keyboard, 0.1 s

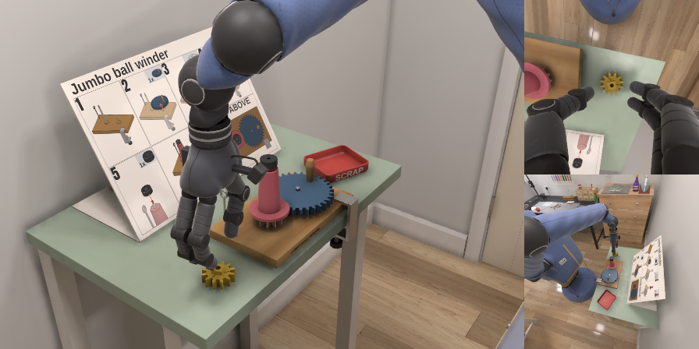R -79 574 762, 0 100 0, -50 0 -87, 58, tips 0 -41 176, 15 39 178, -15 40 178. Base. Camera 651, -1 51 86, 100 1 0

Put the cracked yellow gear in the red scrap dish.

> f13
